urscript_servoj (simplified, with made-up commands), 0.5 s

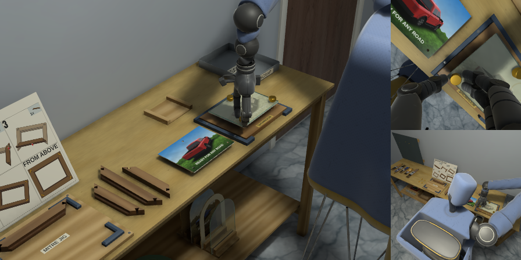R joints 112 26 -125 129 -59 1 -129, 562 -96 70, 0 -1 -100, 71 -70 1, 29, tips 0 -29 176, 15 23 178, -15 24 178. Torso joints 650. Base. Camera -494 1402 1253, 53 -63 -56, -76 -65 0
servoj([1.9601, 0.4584, -2.1850, 2.2521, -1.0324, 0.0101, -2.2463])
rq_move(206)
set_thumb([0.000, -0.029, 0.176])
set_index([0.015, 0.023, 0.178])
set_middle([-0.015, 0.024, 0.178])
set_torso([0.650])
set_base([0.000, 0.000, 0.0000])

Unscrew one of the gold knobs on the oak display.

servoj([1.9252, 0.4833, -2.1390, 2.2507, -1.0730, 0.0018, -1.2725])
rq_move(205)
set_thumb([0.000, -0.027, 0.176])
set_index([0.015, 0.025, 0.178])
set_middle([-0.015, 0.026, 0.178])
set_base([0.000, 0.000, -0.0002])
